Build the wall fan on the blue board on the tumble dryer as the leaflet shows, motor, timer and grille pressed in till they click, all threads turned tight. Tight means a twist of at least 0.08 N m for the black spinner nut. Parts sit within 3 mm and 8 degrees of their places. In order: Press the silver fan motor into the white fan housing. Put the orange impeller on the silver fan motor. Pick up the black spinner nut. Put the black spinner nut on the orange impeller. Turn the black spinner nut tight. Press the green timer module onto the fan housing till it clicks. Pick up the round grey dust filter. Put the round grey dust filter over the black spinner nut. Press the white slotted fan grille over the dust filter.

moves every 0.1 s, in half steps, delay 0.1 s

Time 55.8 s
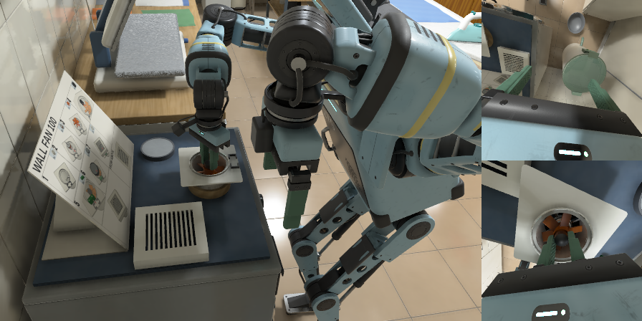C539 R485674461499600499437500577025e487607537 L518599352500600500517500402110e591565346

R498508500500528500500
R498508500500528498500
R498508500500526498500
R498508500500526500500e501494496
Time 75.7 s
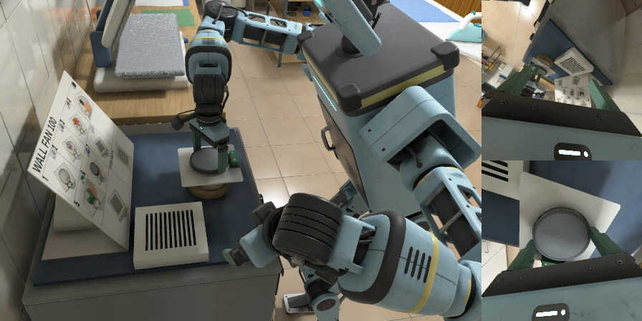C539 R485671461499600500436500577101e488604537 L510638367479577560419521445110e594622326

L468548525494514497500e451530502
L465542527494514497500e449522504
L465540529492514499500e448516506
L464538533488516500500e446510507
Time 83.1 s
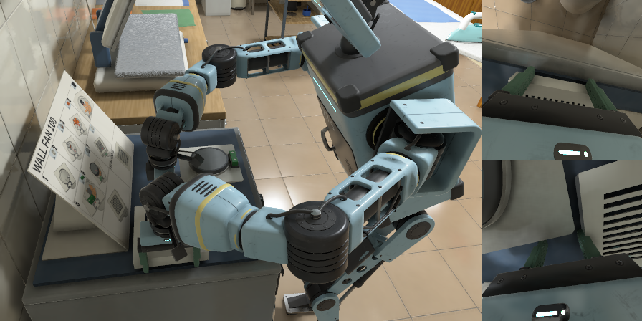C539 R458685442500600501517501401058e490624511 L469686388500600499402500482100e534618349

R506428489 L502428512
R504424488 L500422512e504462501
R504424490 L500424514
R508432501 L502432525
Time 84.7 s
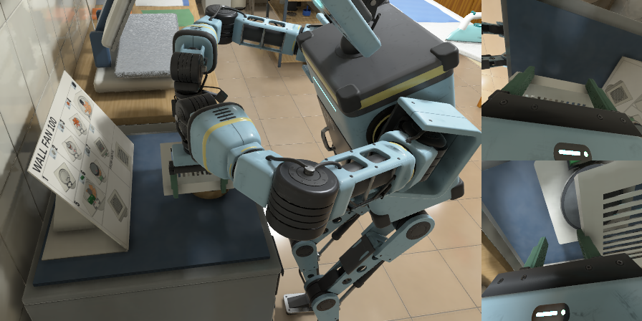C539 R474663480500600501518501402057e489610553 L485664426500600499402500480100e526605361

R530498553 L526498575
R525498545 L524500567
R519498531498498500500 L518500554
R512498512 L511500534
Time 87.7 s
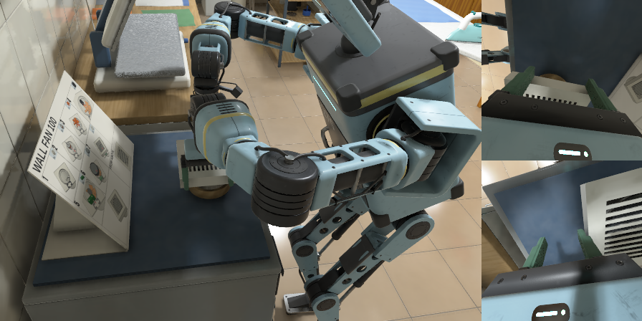C539 R485666495500600500518500402060e496612572 L485667433499600499402499479110e522606365

R533450560500512500540 L503456454500456500500e530470464
R527468585502518498540e552486577 L533478445500432500500e541478450
R521480593502520498531e560494579 L548488441500420500500e548488439
R516488586500518498500e561502573 L553492438502418500500e554490440
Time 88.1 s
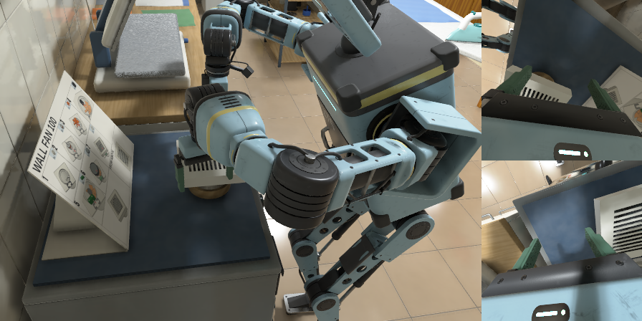C539 R491658512500600500507500400108e506608587 L490660421499600499421498438110e531601356

R510492564500514498500 L553494438502418498500e560494441
R505496543502510498500 L555496436500418498500e564500442
R501496520 L553494436500418498500e565498450
R501500506 L553496438500418498500e569502450
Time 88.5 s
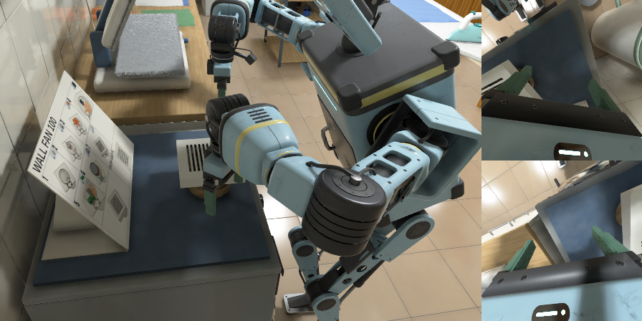C539 R492657522501600500499500400110e514609595 L502659407499600500473499404110e545600343

L552494440500422498500e572504453
L549494445500428498500
L537496457500442500500
L525498472500460500500
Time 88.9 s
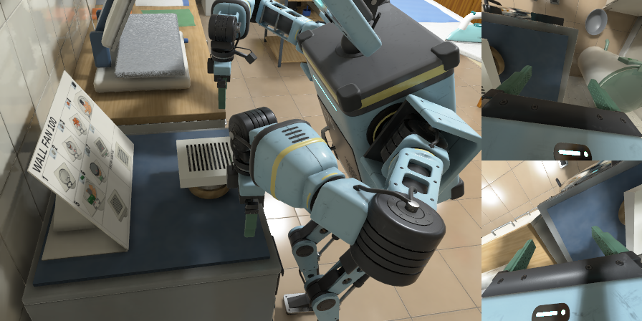C539 R492657522501600500499500400110e514609595 L512657397500600500521500402110e560602335

L510498485500480498500
hold
L500500500500500500500
hold
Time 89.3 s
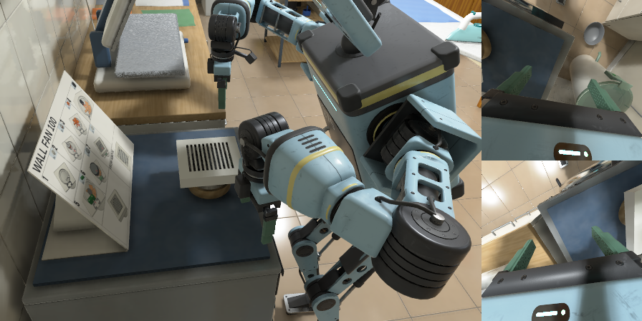C539 R492657522501600500499500400110e514609595 L514657394500600500534500406110e562603333

hold
hold
hold
hold
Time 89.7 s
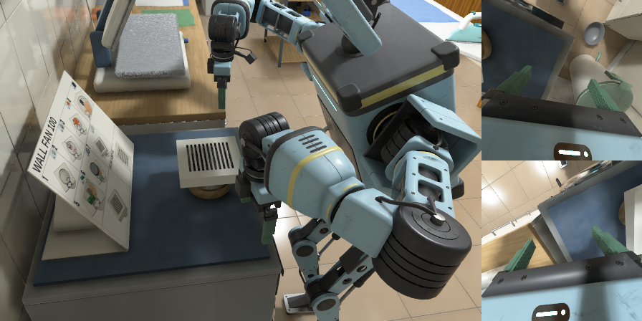C539 R492657522501600500499500400110e514609595 L514657394500600500534500406110e562603333

hold
hold
hold
hold
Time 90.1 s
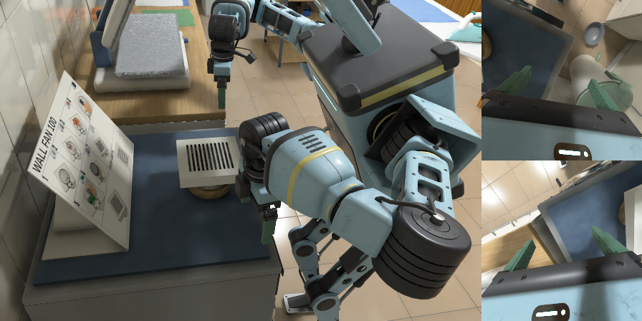C539 R492657522501600500499500400110e514609595 L514657394500600500534500406110e562603333

hold
hold
hold
hold
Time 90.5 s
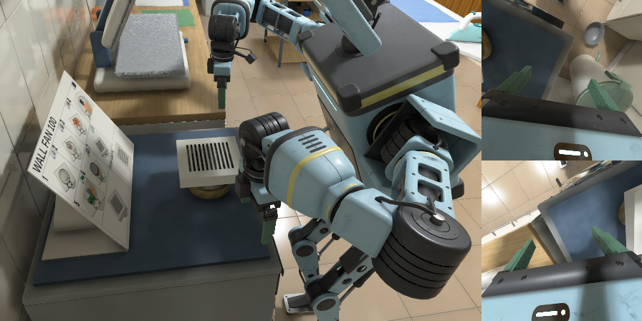C539 R492657522501600500499500400110e514609595 L514657394500600500534500406110e562603333

done
